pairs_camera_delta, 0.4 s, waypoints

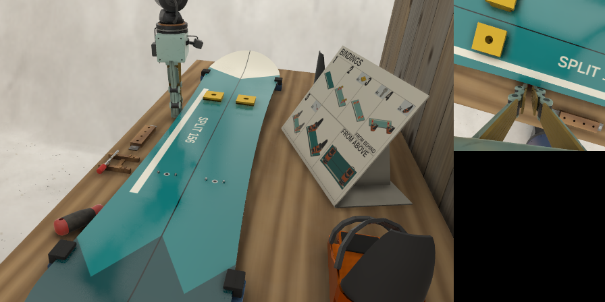R -157 -131 1301, 0 89 46, -1 46 -89, 12. Base. Camera 483, 7 -89 -46

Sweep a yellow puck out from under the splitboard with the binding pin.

position x=-1 y=+10 z=-21 rotation rx=-1.2 ry=+7.4 rz=+3.8 grip=-12 | base forward=+0 left=+0 turn_left=+0.0
